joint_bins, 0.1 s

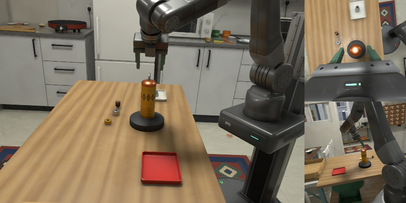R joints 8 32 81 -24 81 -55, 502 -209 233, -28 -38 -88, -80 60 0, 72. Torso joints 443. Camera 991 470 452, -55 -74 -39, -81 58 6

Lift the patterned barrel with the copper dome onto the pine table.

128 129 129 128 126 129 168 128
